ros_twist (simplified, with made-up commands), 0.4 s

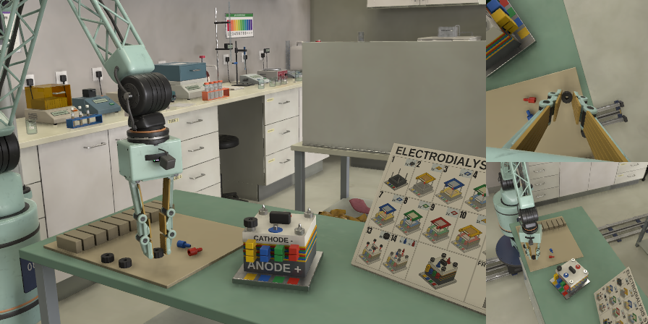R 617 -303 921, 1 -1 -100, -77 -64 0, 28. Base. Camera 1005 -1465 1397, -15 96 -23, 99 15 -3

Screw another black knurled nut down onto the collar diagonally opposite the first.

twist: {linear: {x: 0.161, y: 0.049, z: 0.136}, angular: {x: 0.01, y: 0.01, z: 0.65}}
gripper: {position: 0.022}
cmd_vel: {linear: {x: 0.000, y: 0.000}, angular: {z: 0.000}}
